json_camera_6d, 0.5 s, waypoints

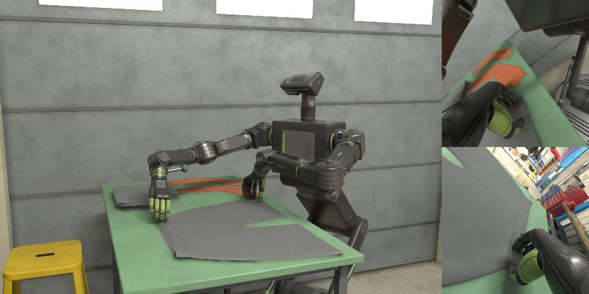R -214 258 1532, -8 99 12, 27 13 -95, 36, tips 16 25 123, 21 75 125, 4 76 125, -12 74 122, -27 76 109. L 153 219 1774, -1 99 16, 36 15 -92, 37, tips 15 -23 123, 21 -74 125, 4 -76 125, -12 -73 122, -27 -75 109. Base. Camera 1329, 0 -99 -16
{"right": {"position": [-0.214, 0.258, 1.532], "rotation": [0.960, 0.042, 0.278, 0.270, 0.134, -0.953], "gripper": 0.036, "thumb": [0.016, 0.025, 0.123], "index": [0.021, 0.075, 0.125], "middle": [0.004, 0.076, 0.125], "ring": [-0.012, 0.074, 0.122], "little": [-0.027, 0.076, 0.109]}, "left": {"position": [0.153, 0.219, 1.774], "rotation": [0.932, -0.046, 0.361, 0.364, 0.150, -0.919], "gripper": 0.037, "thumb": [0.015, -0.023, 0.123], "index": [0.021, -0.074, 0.125], "middle": [0.004, -0.076, 0.125], "ring": [-0.012, -0.073, 0.122], "little": [-0.027, -0.075, 0.109]}, "base": [0.000, 0.000, 0.000]}

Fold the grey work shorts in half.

{"right": {"position": [-0.213, 0.263, 1.529], "rotation": [0.960, 0.041, 0.278, 0.270, 0.142, -0.952], "gripper": 0.006, "thumb": [0.017, 0.041, 0.120], "index": [0.021, 0.060, 0.123], "middle": [0.004, 0.066, 0.124], "ring": [-0.012, 0.064, 0.122], "little": [-0.027, 0.066, 0.109]}, "left": {"position": [0.154, 0.224, 1.770], "rotation": [0.932, -0.048, 0.359, 0.362, 0.150, -0.920], "gripper": 0.003, "thumb": [0.016, -0.043, 0.120], "index": [0.021, -0.059, 0.123], "middle": [0.004, -0.065, 0.124], "ring": [-0.012, -0.064, 0.122], "little": [-0.027, -0.067, 0.109]}, "base": [0.000, 0.000, 0.000]}
